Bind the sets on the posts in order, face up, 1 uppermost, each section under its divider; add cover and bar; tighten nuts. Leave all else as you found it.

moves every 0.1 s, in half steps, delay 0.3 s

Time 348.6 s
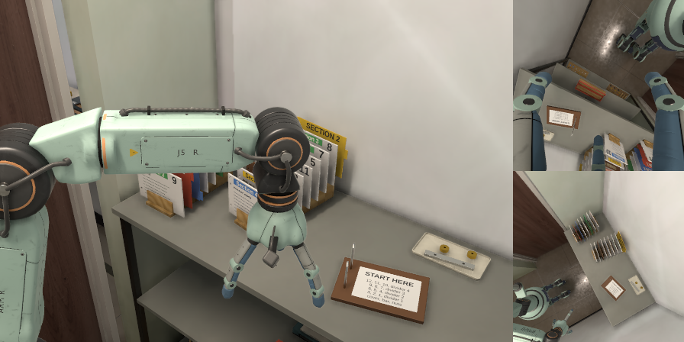C532 R506647407499600500421499561142t500418647i571541647m429541647e421588393

hold
R500494500
R500480500e500482500
R500464500e500462500
R501450503e501452498
R503450503500500500500e501454498
R502452501e501454498
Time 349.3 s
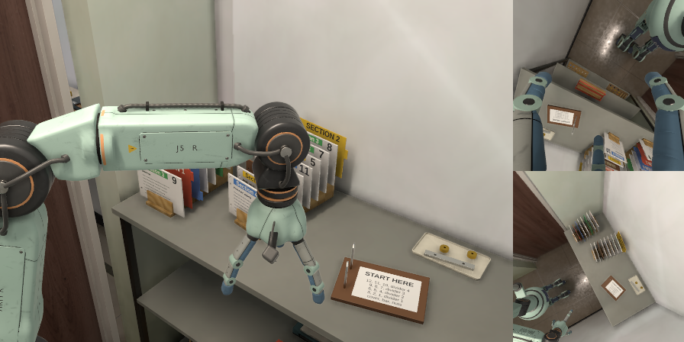C532 R506642407500600500421499561142t500418647i571541647m429541647e420584393

R500458500e499452497
R500466500e499450497
R500478500e499452497
R498494499
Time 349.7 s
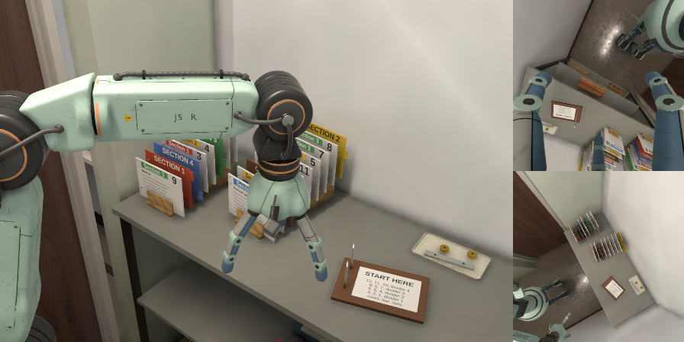C532 R506632407500600500421500561142t500418647i571541647m429541647e421574393

hold
R497502497
hold
hold
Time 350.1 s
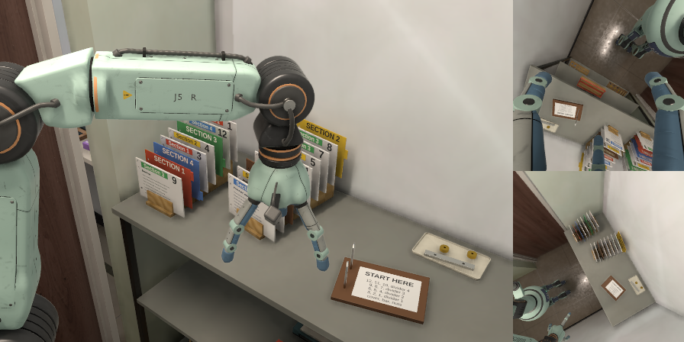C532 R506630408499600500421499561142t500418647i571541647m429541647e421567392

B501500500
B506503500
B515508500
B525513500
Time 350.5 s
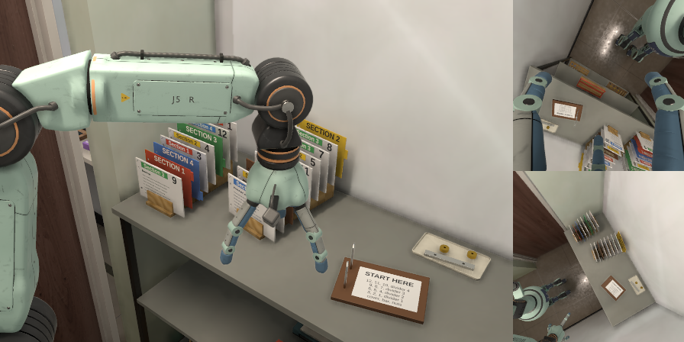C532 R506629407500600500421499561142t500418647i571541647m429541647e420568392

B534517499
B542521499
B549525499
B554528499
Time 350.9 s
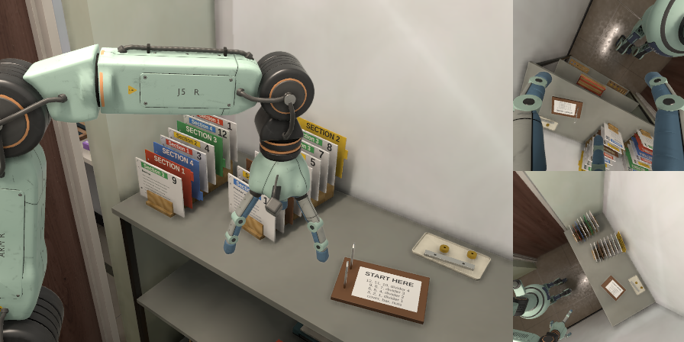C532 R508629417500600501421499561142t500418647i571541647m429541647e423568403

B557529499
B559530499
B558529499
B556528499
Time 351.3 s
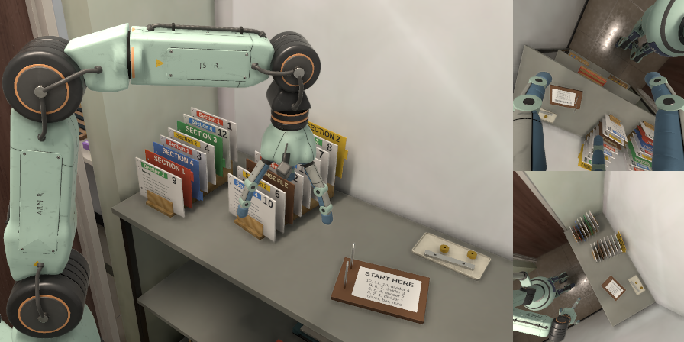C532 R513629443500600501421499561142t500418647i571541647m429541647e428568429

B552527499
B548525500
B541521500
B533517499
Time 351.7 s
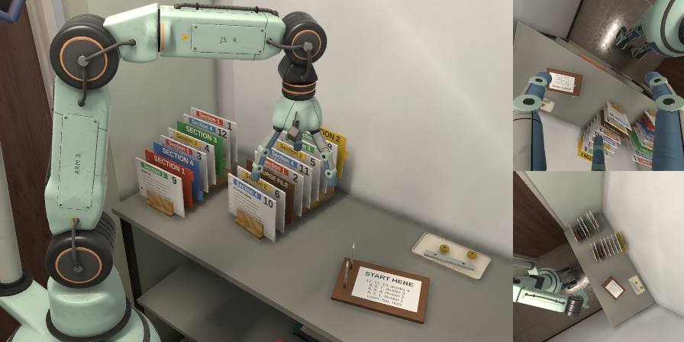C532 R519629470500600500421499561142t500418647i571541647m429541647e433568456

B524512499
B515507500
hold
hold
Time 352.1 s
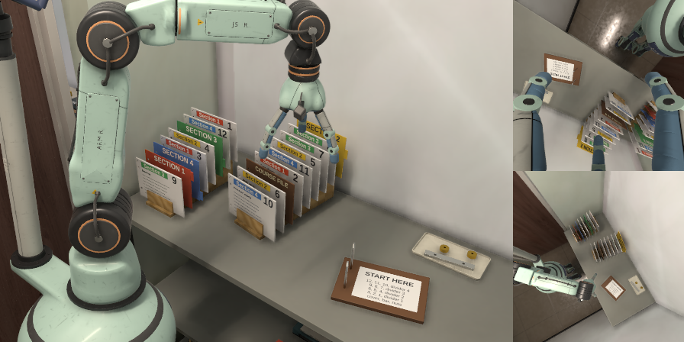C532 R522629486500600500421500562142t500418647i571541647m429541647e436568470

hold
hold
hold
hold
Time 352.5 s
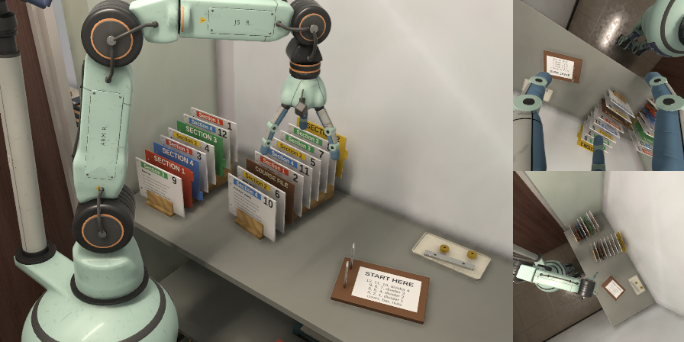C532 R522629488500600500421499562142t500418647i571541647m429541647e437568475

hold
hold
Rt500498499i502501499m498501499
Rt500490495i509505495m491505495
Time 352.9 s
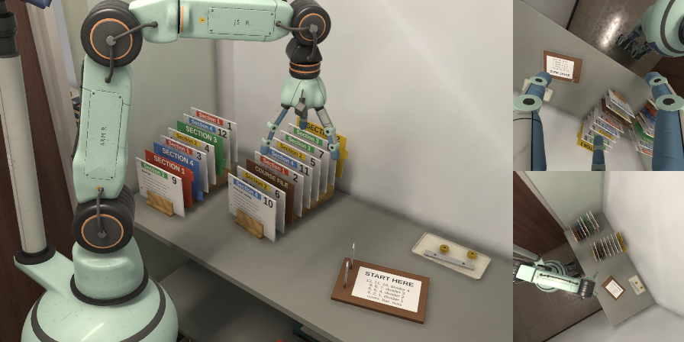C532 R522629488500600500421500562142t500418647i571541647m429541647e437568474

Rt500481488i517510489m483510489
Rt500478483i521512484m479512484
Rt500483485i517510486m483510486
hold
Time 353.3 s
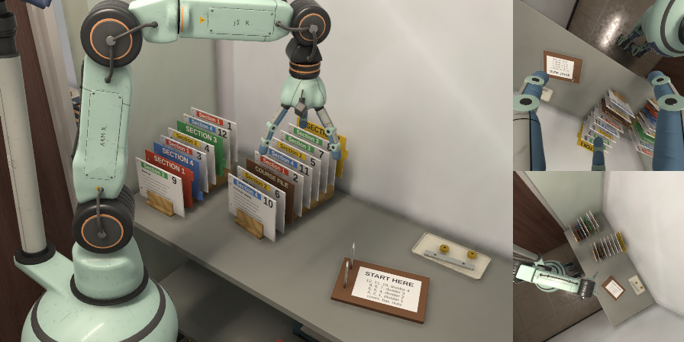C532 R522629488500600500421500562142t500408641i579546642m421546642e437568474

Rt500497497
hold
hold
R504506500500510500500
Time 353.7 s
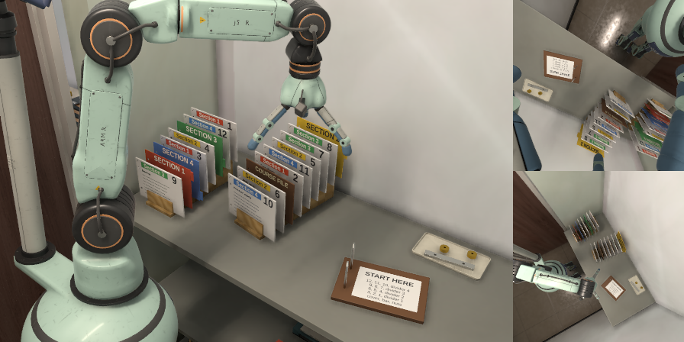C532 R522629488500600500421500562142t500392627i596555629m404555629e437568474

R511514500500524500500
R520524500500540500500
R527534498500554500500
R533542499500566500500
R538548498500576500500
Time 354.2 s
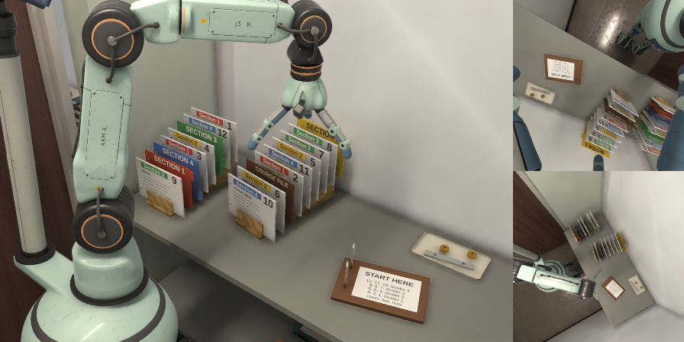C532 R523631488500600500427499568142t500392627i596555629m404555629e438568475

R542556498500584500500
R548562499501588498500
R553568498501592498500
R555570499501594498500
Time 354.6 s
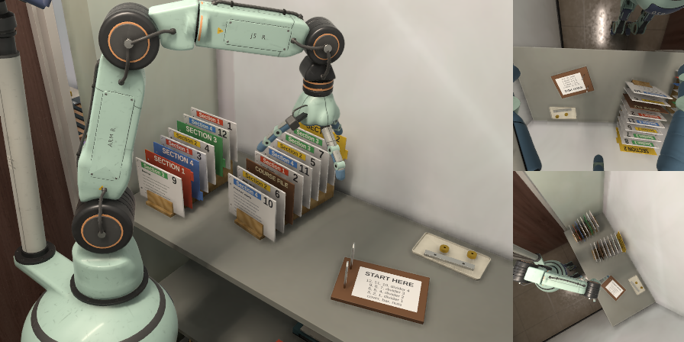C532 R530640488499600500468500595142t500392627i596555628m404555628e445570475

R557574498500596500500
R557576498500594500500
R560578497501594498500
R560578497501594498500
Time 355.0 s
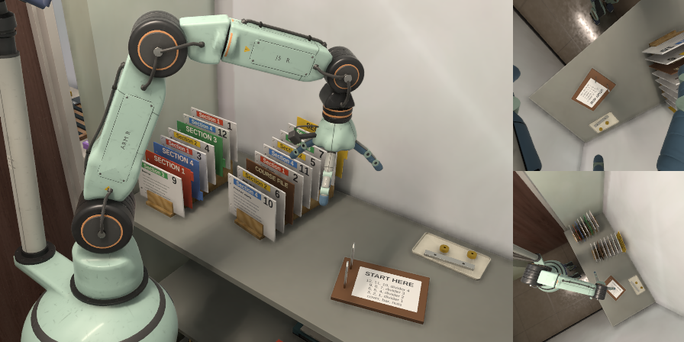C532 R542654488500600500536500593142t500392627i596555628m404555628e457574477

R560578497501594498500
R559578499501594498500
R559576499501594498500
R557576498501594498500
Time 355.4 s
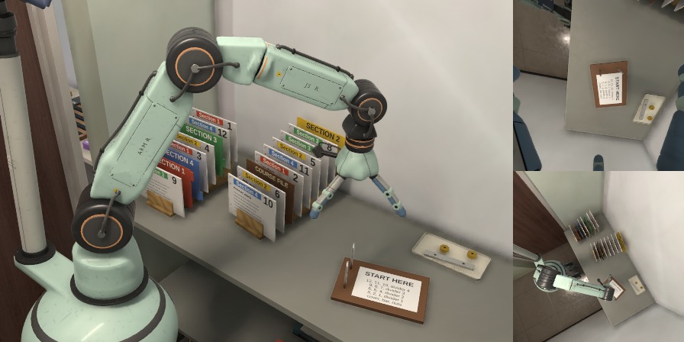C532 R556674487499600500592501538142t500392627i596555628m404555628e477585478

R555572497501594498500
R551566497501594498500
R546560498501588498500
R544556499501586498500
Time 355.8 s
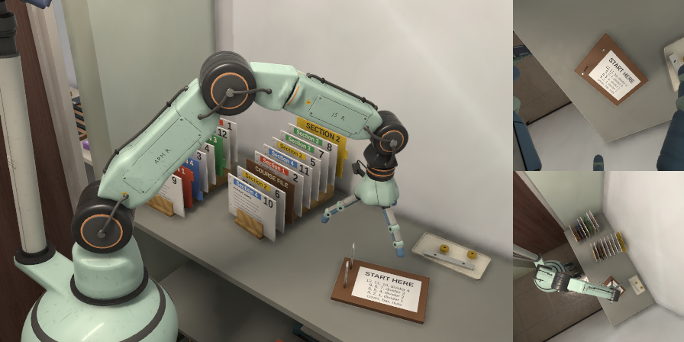C532 R568688487499600500597501477142t500392627i596555628m404555628e487594479

R539550499501578498500
R533544499501570498500
R527534498501556498500
R520526500500544500500
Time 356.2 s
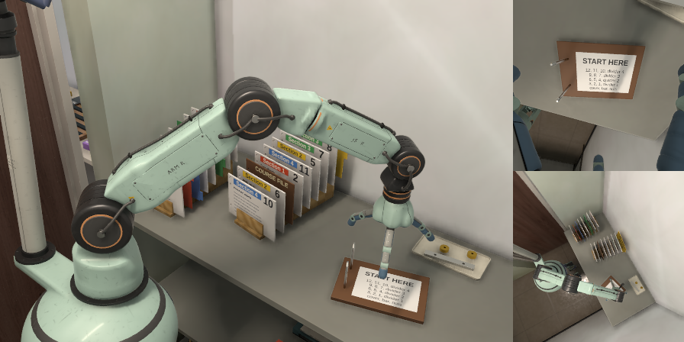C532 R579704487500600500554500416142t500392627i596555628m404555628e500610479

R513516501500528500500
hold
hold
hold
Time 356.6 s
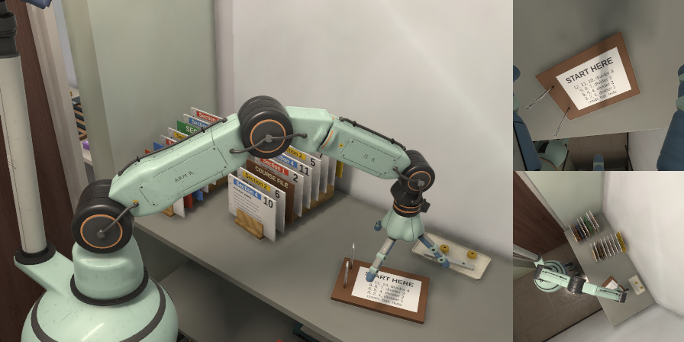C532 R584710487500600500520500402142t500392627i596555628m404555628e504617479

hold
R493534501
R485568505
R490588504
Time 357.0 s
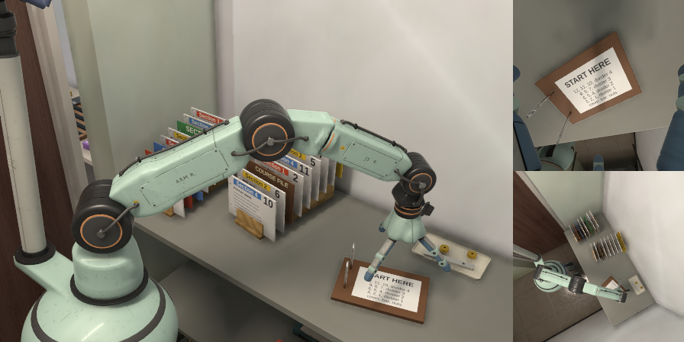C532 R585711487500600500515500401142t500392627i596555628m404555628e504618479

R497590501
R500580500
R500556500t500507506i494496504m506496504
R500526500t500513511i488493509m512493509
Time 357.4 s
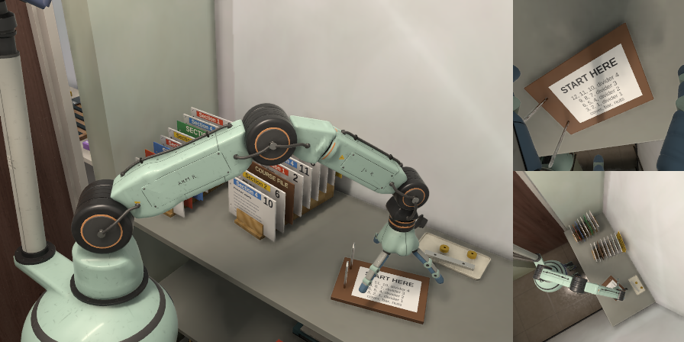C532 R583726488500600500515500401142t500392627i596555628m404555628e507624480

Rt500512510i489494508m511494508
R497498501500492500500t500503503i497499502m503499502
R494498500498484499500t500504502i494496504m506497504
R491500501498474499500t500514506i482488510m518489510
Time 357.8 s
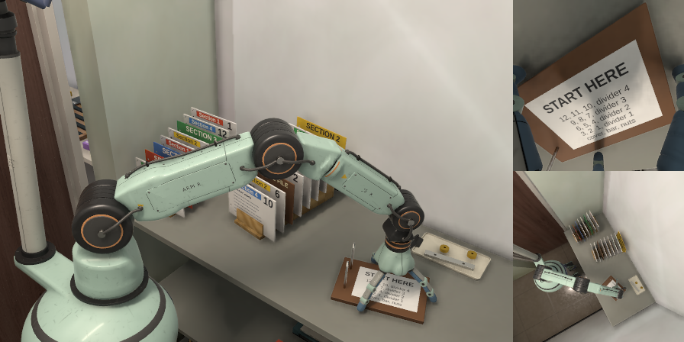C532 R583736488500600500516500401142t500400635i588551634m412551635e509629480

R487500501500466500500t500524509i470480513m532482513
R485500500500460500500t500524509i473480512
R487502499499458502500i476479511m532483513
R489502500499456502500m533483513
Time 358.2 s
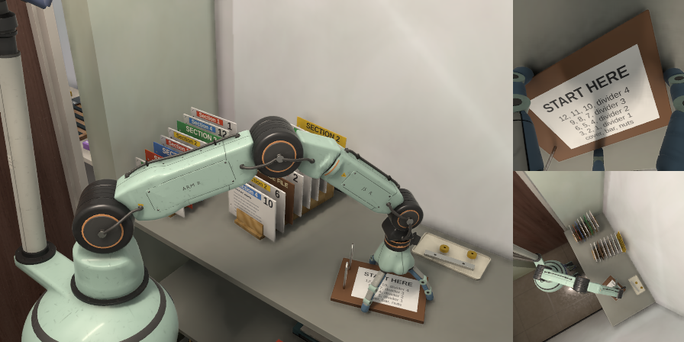C532 R582735488500600500527500404142t500402636i582551637m415548636e508627480

R489502500499456502500i478478511
R487502501499456502500
R487502501499454502500
R487502501499454502500t499523509i479478510
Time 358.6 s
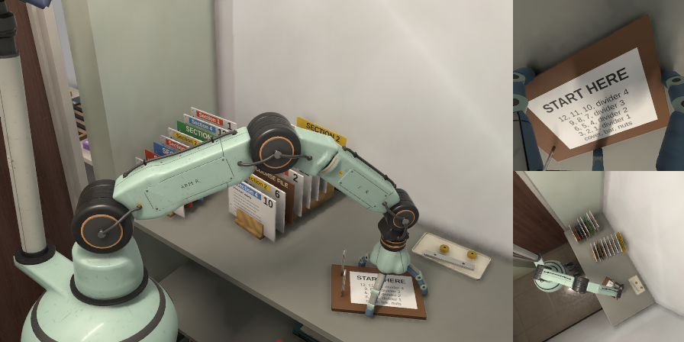C532 R580735487501600500550499413142t500403636i581551638m415548636e507625480

R487502501499454502500
R489502500499454502500t499524509i480477510
R491502501499454502500t499524509
R493502501499454502500t498524509
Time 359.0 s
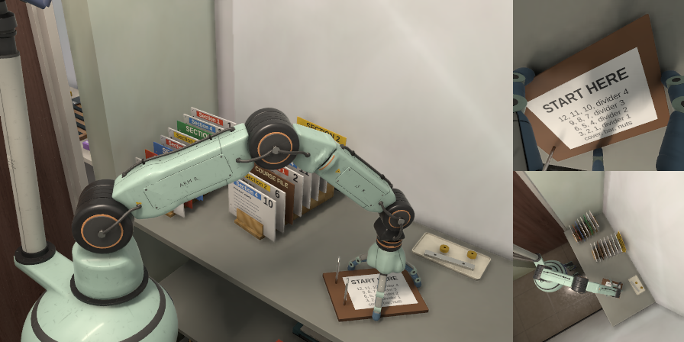C532 R578735488501600500568499427142t500403636i581551638m415548637e507623480

R495502502499454502500t498524510i481477510m534483513
R494502504499454502500t498524510
R496502505499454502500t498524510
R496502505499460502500t498525510i482477510
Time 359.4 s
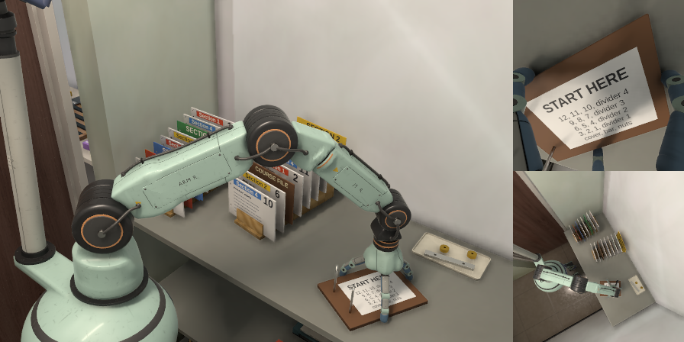C532 R576735488501600500587500450142t500402636i581550638m415548637e506621480

R497502503497470501500t498525510
R499502502497478501500t498525509m533483512
Rt498526510
Rt498526510i479480510m529482511
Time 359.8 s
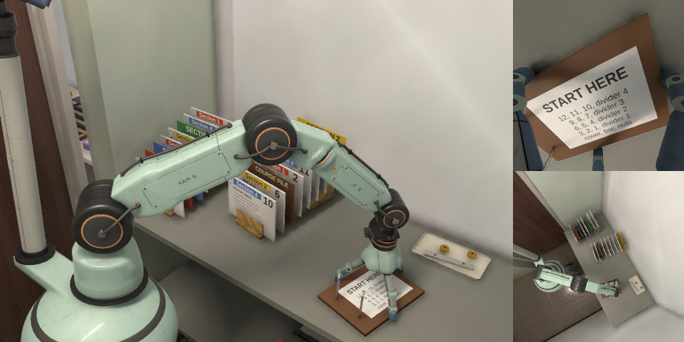C532 R575735488501600500596500471142t500402636i582549638m416548637e505621481

Rt498526510m528481511
Rt498526510i478481510
R499502502499490502500t498526510i478482510m527480511
R498502504499484502500t498527510
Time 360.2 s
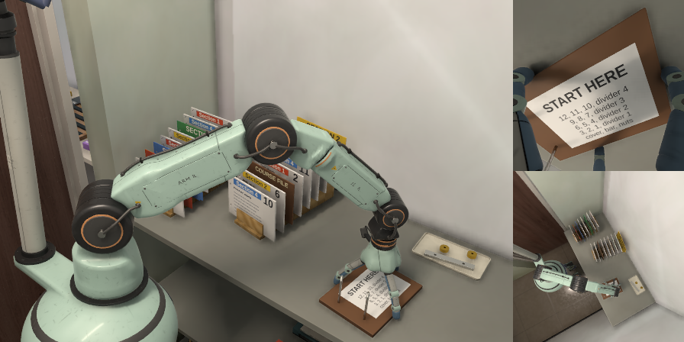C532 R575735488501600500597499477142t500402636i585546637m418549638e505621481

R497502503500476500500t498527510m527480511
R495502502500466500500t498526510i480481510
R495502502499462502500t498526510i482480510m529481512
R495502502497460501500t498526510
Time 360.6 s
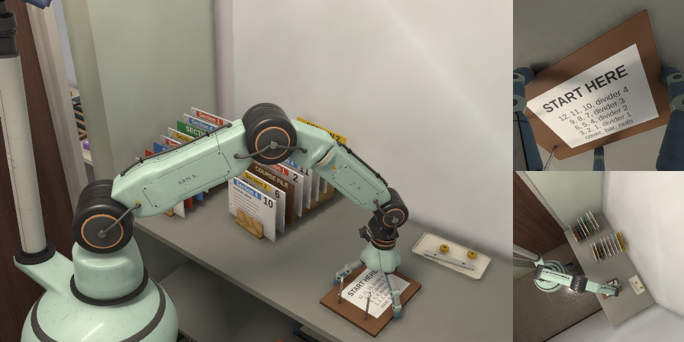C532 R575735489500600500598500482142t500402636i584548637m417548638e505621481

R495502502497460501500t498527510m530482512
R495502502499460502500t498527510i483479509
R495502502497464501500t498527510i484479509m531482512
R497502501498472499500t498527510
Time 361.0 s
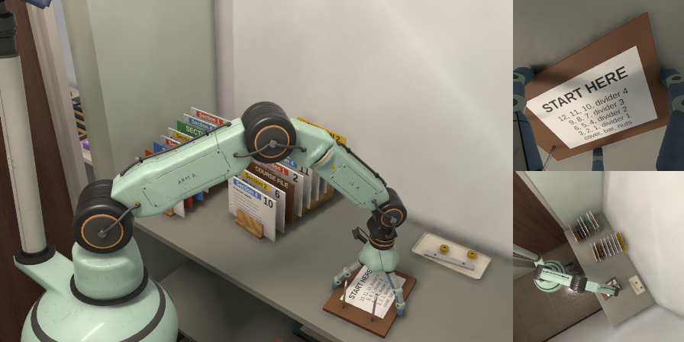C532 R574735489500600500600500504142t500402635i582548638m415547637e505620481

R499502502498480499500t498527510
Rt497527511i484480509
R500502500t497528511i485480509
Rt497529511m530481512
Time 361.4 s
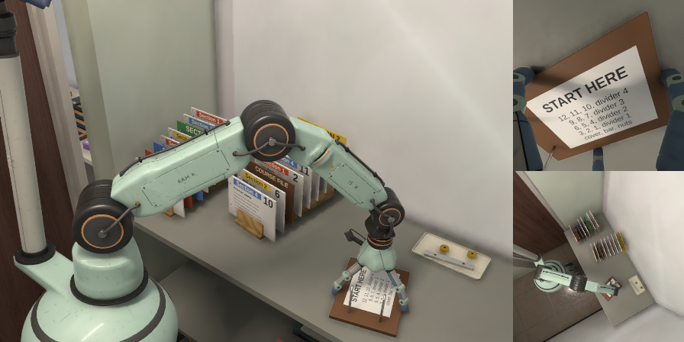C532 R573735490501600501598499520142t500402636i583548637m416548637e505619482

Rt498522509i488486507m522486510
Rt499507503i495496503m506495504
Rt500499499i500501500m498500499
Rt500497497i501502498m496501497
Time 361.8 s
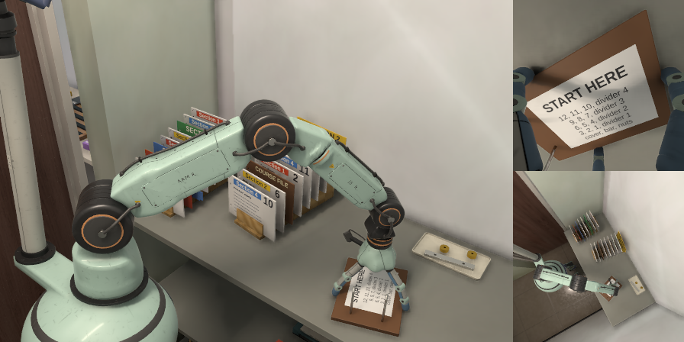C532 R573735490500600500597500523142t500402636i584547637m417549638e505619482

Rt500495496i504503497m495502496
R500500500499498502500t500489491i511507492m488506491
Ri510506493m490505493
Rt500496496i505503496m494503496
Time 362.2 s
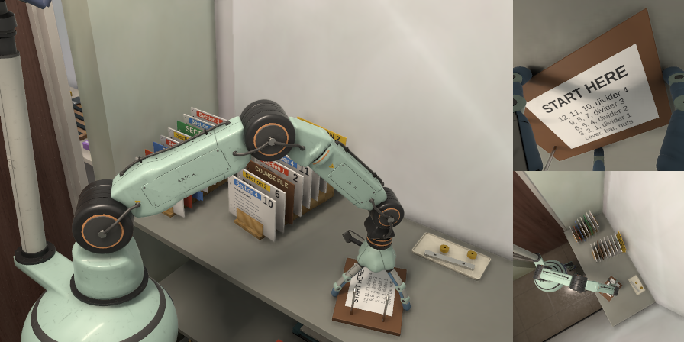C532 R573736490501600500597499525142t500399634i586549636m415550636e505619482

R500498500t500499498
R500488500t500499499
R500474500
R500448500i501501499
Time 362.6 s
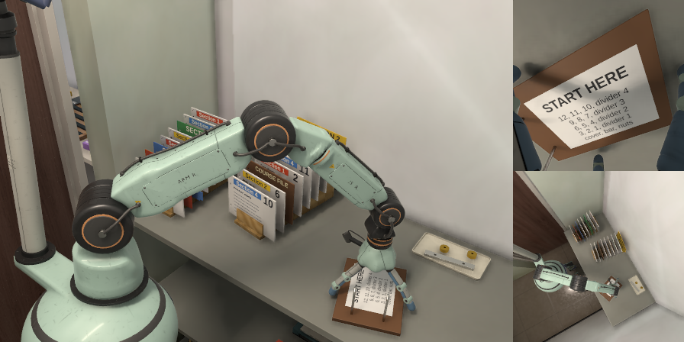C532 R573736490500600500597500526142t500392628i596555629m404555628e505620482

R500424500
R500408500
R500402500
R500408500
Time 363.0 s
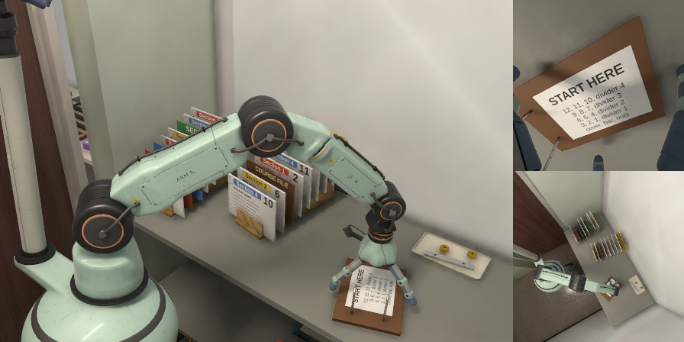C532 R573727490500600500597500526142t500391627i595555629m404555628e501613481

R500424500
R500456500
R500486500500500500500
hold
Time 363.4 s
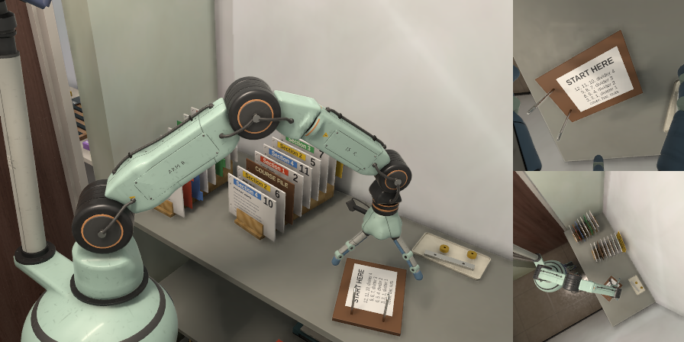C532 R573707490500600500597500526142t500391627i596555628m404555628e495604480

hold
Rm501500500
Rt500503503i497498503m504498503
Rt500512511i489494510m511494510
Rt500520516i481489515m518489514
Rt500522515i479488514m520488514
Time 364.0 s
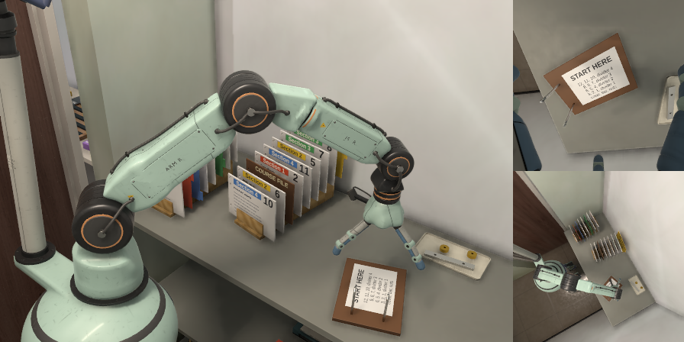C532 R573703490500600500597500526142t500391627i596555628m404555629e495603480

Ri485491509m515491509
Rt500508504
Ri497498502
hold
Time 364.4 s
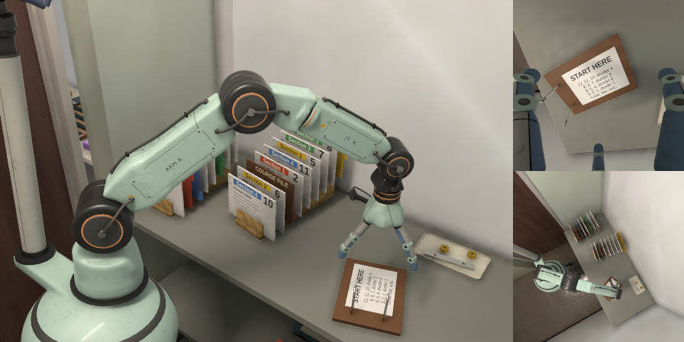C532 R573703490500600500597500526142t500410643i579546642m421546642e495603480

R498498504t500506500i493496501m507496501
R483490519500498500500t500512500i489494500m512493501
R466482540500496500500i490494500m511494500
R448474561500494500500t500509500i491495500m509495500
